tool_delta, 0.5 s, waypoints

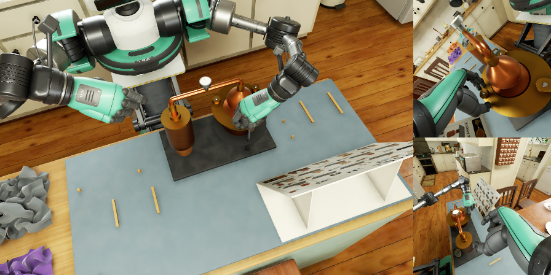R -199 515 421, 23 82 53, 92 0 -39, 30, tips 15 16 124, 15 77 125, 7 44 74, -10 40 66, -21 39 59. L 80 738 495, 0 100 0, 98 0 18, 37, tips 15 -21 124, 24 -73 125, 6 -73 125, -10 -40 65, -22 -39 59. Base. Camera 929, -6 85 52, 100 7 0

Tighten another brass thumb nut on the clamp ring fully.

R500500500500500500501t500500500i500500500m500500500r500501500l500500500 L500502482500500496497t500497500i500501500m500501500r500500502l500500500 B500500500
